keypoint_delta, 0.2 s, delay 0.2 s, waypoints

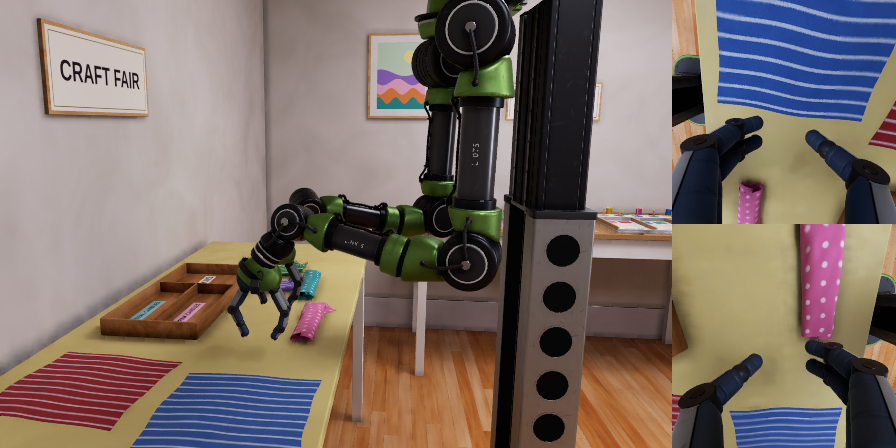R -140 419 1281, 0 100 0, 100 0 -6, 47, tips 0 -32 146, 12 31 146, -12 31 146. L -152 419 1073, 0 100 0, -100 0 6, 46, tips 0 32 145, 12 -31 146, -12 -31 147. Base. Camera 1326, 0 18 98, 100 -1 0

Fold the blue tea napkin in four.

R502500501493499501501500499t500499500i500501500m500501500 L500500501496499500505499500t500501500i500499500m500499500 B503595501
